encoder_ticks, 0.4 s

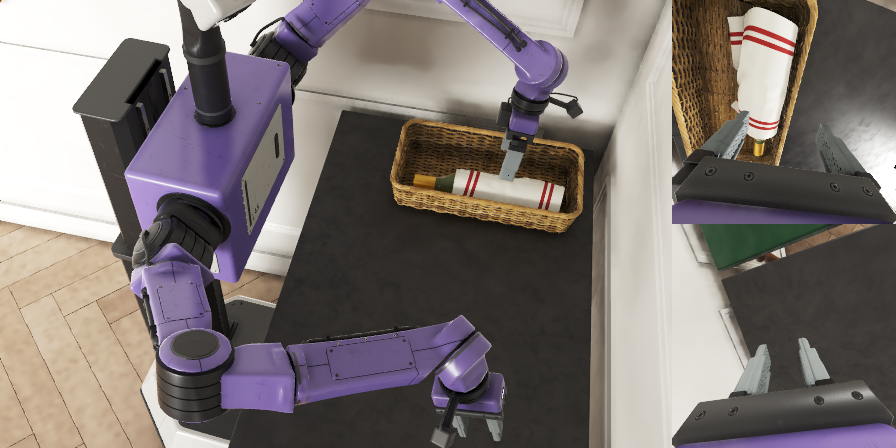R joints 133 55 45 98 -57 -76 -35, 581 -322 938, 31 0 -95, -95 -1 -31, 41. L joints 141 27 23 86 -2 -81 -139, 546 238 951, -8 -18 -98, 6 -98 18, 91. Torso joints 660. Base. Camera 497 -831 1992, -17 61 -78, 96 28 0
3557,2671,2561,3158,1401,1179,1655,41,3656,2350,2305,3023,2021,1130,467,91,660,0,0,2048

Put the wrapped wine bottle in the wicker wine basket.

done
